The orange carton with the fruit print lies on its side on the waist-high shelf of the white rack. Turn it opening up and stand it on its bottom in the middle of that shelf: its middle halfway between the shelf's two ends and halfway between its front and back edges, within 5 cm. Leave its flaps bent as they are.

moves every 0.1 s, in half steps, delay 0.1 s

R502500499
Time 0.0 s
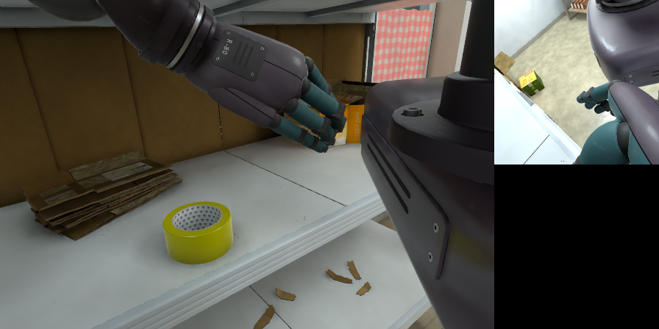C521 R507514340524557578589519458096t515488623i521606624m504606625r487607622l472604602e516408309

R502504499
R502516499e498518501
R503534501e498536501
R503552501e497554502
R503568501e492564502
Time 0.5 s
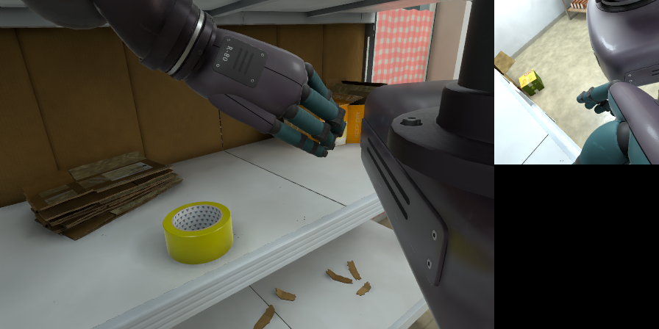C521 R507517340524557578589519458096t515488623i521606624m504606625r487607622l472604602e515410310

R502570499e492566502
R502568499e494566501
R502560499e497562499
R502558499e500560500
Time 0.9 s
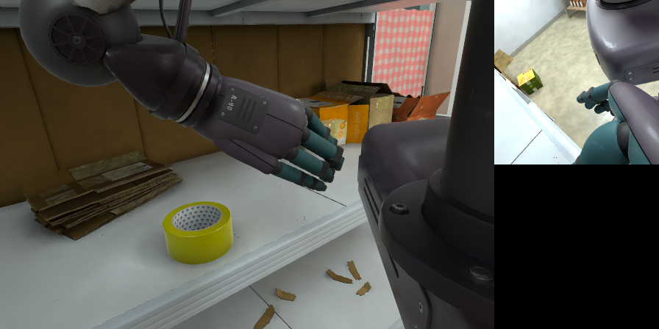C521 R507527340524557578589519458096t515488623i521606624m504606625r487607622l472604602e514420310

R502556499e502558499
R502548499e506556499
R502534499e510542497
hold
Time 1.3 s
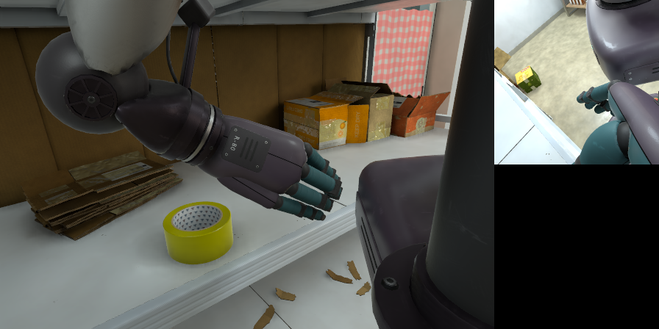C521 R507536340524557578589519458096t515488623i521606624m504606625r487607622l472604602e515429310

hold
hold
hold
R502504499498500501500
R499518491493500509500
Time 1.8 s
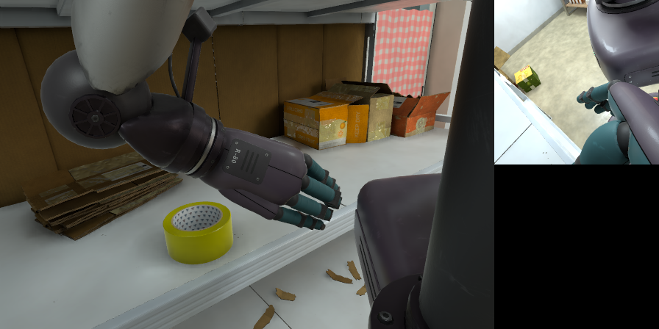C521 R507538340524557578589519458096t515488623i521606624m504606625r487607622l472604602e516432309

R498536480485502518500
R491556466476504533500
R484572454467504546500
R473574444464506556500
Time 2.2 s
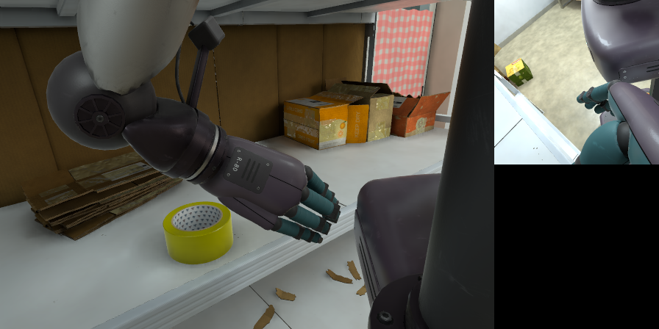C521 R506543338520563575587523456096t515488623i521606624m504606625r487607622l472604602e517432310

R463570438461508563500
R454556439462510569500
R447544443463512571500
R443530450469516572500
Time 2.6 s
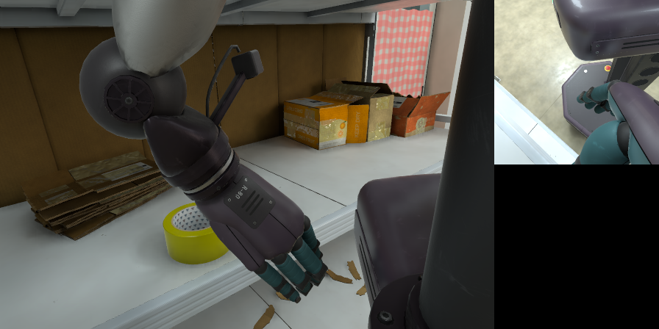C521 R501554328501580560575539447096t515488623i521606624m504606625r487607622l472604602e522429313

R439518460471520573500
R437506472476524573500
R436496482478528572500
R438488497479532571500
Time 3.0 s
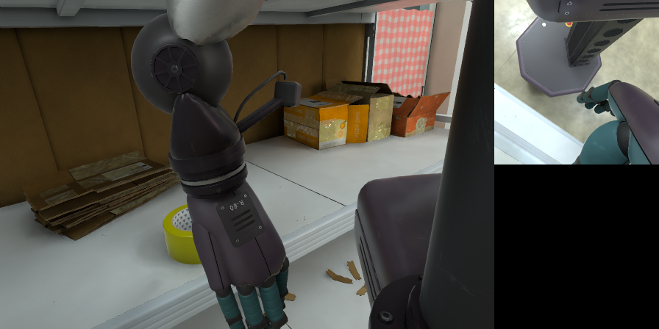C521 R490559321474584549552554434096t515488623i521606624m504606625r487607622l472604602e531425315

R441480510481536570500
R447476525482540567500
R453470535482544564500
R461468544480546561500
